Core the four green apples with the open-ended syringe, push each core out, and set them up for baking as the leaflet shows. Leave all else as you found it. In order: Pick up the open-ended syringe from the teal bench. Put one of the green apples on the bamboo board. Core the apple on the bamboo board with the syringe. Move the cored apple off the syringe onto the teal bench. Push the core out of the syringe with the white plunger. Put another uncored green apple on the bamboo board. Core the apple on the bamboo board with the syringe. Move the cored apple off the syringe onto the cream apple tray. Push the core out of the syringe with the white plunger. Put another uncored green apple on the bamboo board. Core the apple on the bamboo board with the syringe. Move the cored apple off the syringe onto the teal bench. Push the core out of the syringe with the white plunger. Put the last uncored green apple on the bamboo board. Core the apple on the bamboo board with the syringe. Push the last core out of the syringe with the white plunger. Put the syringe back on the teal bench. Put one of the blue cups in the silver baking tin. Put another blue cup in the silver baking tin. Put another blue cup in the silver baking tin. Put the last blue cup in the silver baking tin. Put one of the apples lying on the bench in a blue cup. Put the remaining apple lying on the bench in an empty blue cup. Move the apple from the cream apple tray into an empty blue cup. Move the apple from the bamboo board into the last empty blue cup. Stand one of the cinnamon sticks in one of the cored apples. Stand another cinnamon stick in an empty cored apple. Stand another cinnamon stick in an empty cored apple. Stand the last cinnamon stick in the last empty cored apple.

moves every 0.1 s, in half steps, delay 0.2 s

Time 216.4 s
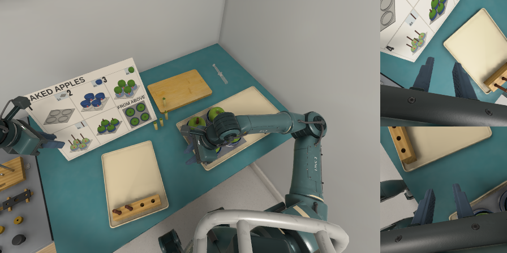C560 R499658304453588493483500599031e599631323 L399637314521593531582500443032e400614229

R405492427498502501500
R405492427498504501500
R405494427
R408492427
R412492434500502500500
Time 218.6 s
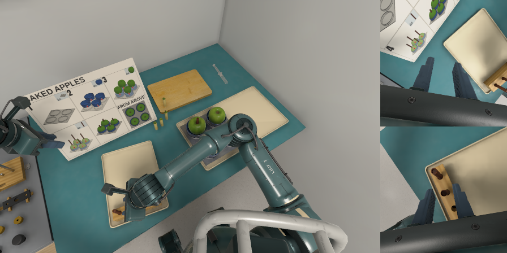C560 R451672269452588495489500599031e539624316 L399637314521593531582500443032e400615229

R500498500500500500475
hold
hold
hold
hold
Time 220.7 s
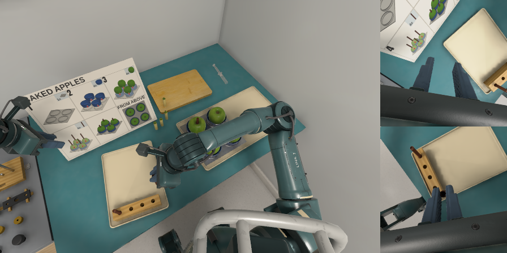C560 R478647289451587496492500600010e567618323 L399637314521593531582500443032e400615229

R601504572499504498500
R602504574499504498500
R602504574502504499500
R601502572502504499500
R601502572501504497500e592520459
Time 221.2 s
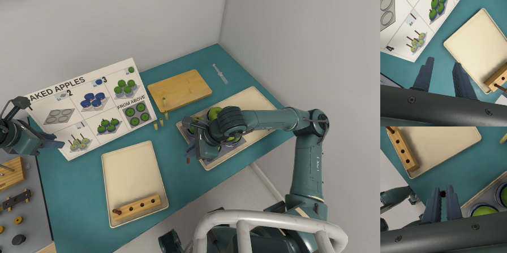C560 R504648308452588497495500600010e597626322 L399637314521593531582500443032e400615229

R600502570501504497500
R594502564501504497500
R575506553
R554510537500502500500
R527508521
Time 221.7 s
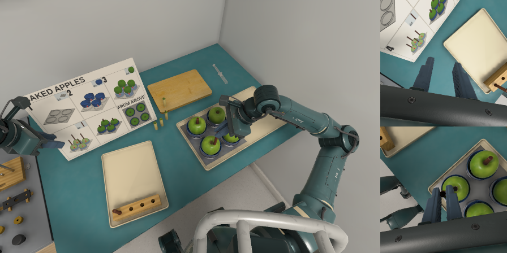C560 R529648326452588499499500600010e620632312 L399637314521593531582500443032e400615229

hold
hold
R500500500
R497500499
R477504500
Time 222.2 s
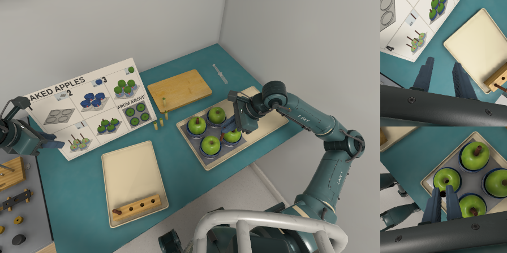C560 R534649330452588500499500600010e625634309 L399637314521593531582500443032e400615229

R455512500
R456520501
R472524501
R488528500
R494532499
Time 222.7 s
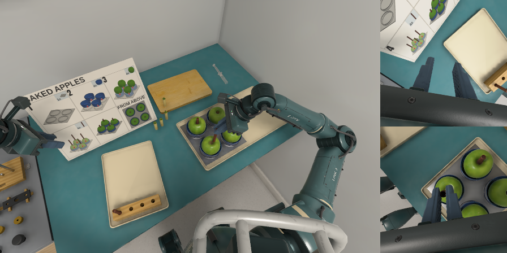C560 R527652330452588500499500600010e620634312 L399637314521593531582500443032e400615229

R500534500
R502538499
R500544500
R500548500
R500548500
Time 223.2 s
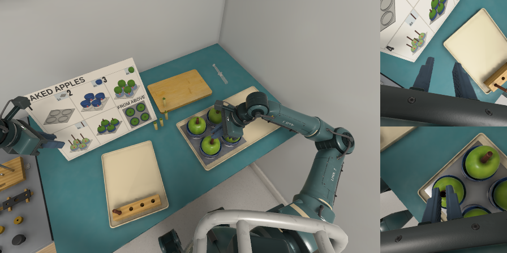C560 R526661330452588500499500600010e621638312 L399637314521593531582500443032e400615229

R502544499
R500526500e506502499
R500510500
R500504500501500497500
hold
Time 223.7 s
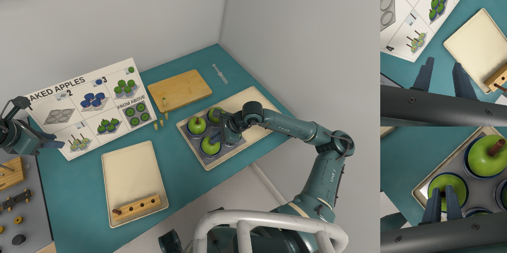C560 R525671330452588499499500600010e623641311 L399637314521593531582500443032e400615229

hold
R500500500500500500500
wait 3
R500500500500500500518
hold
hold
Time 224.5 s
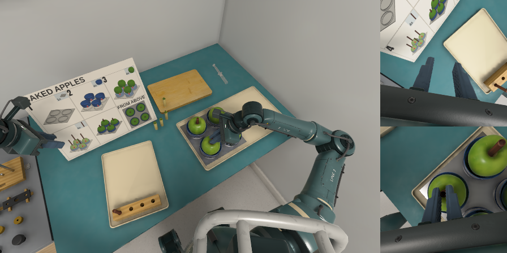C560 R525671330452588500499500600010e623641311 L399637314521593531582500443032e400615229

hold
hold
hold
R496470498
R486442490497500499500
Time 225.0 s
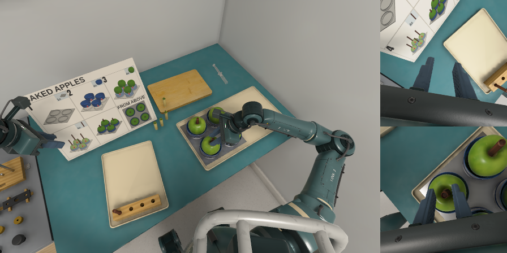C560 R525671330452588500499500600028e623641311 L399637314521593531582500443032e400615229

R453444466497500499503
R418466440
R402482424
R398488422e409474542
R398490422e400468536
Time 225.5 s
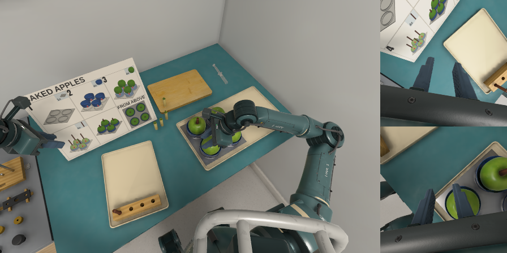C560 R514660320453588499499501600031e614636317 L399637314521593531582500443032e400615229

R398490422499502503500e393470528
R398492422e385470519
R400492421
R400490421
R400490421
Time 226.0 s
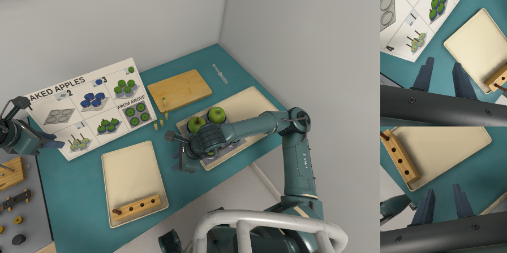C560 R487658299453588500500500600031e586628325 L399637314521593531582500443032e400615229

R400492421498498501500
R401492423
R402492424
R407492428
R421494441
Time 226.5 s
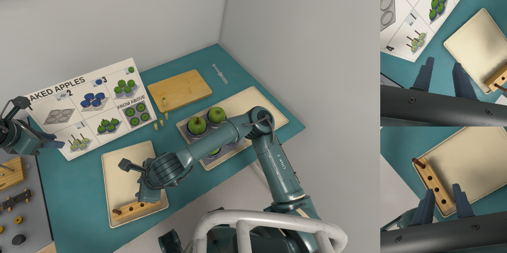C560 R459656276453588500500500600031e547620318 L399637314521593531582500443032e400615229

R442494456
R469496477
R489498493498500501500
hold
R501500502500500500500
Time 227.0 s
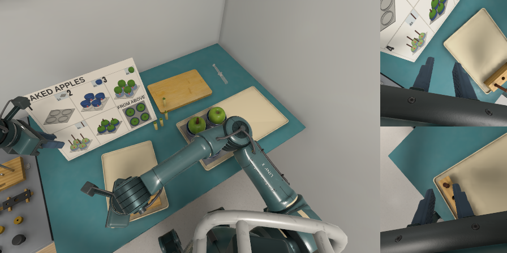C560 R446656266453588500500500600031e533618310 L399637314521593531582500443032e400615229

R500502500
R490522499
R480544498
R480556498501500502500
R487554498
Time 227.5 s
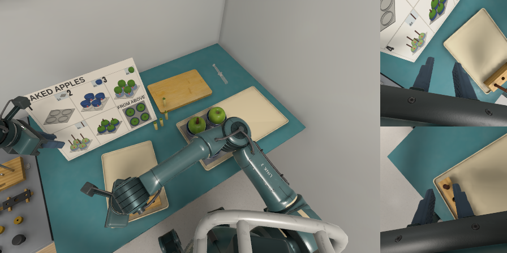C560 R444660266453588500500500600031e531620309 L399637314521593531582500443032e400615229

R494552499
R496548500
R497530499
R500510500
hold
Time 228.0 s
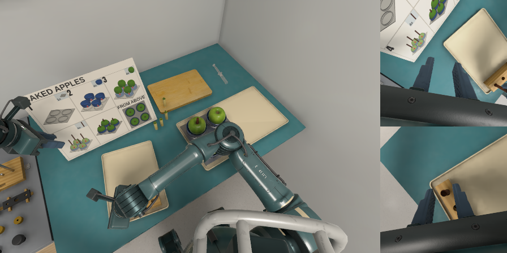C560 R442672266452588500500500600031e530625310 L399637314521593531582500443032e400615229

R501498502500500500475
hold
R500500500
hold
hold
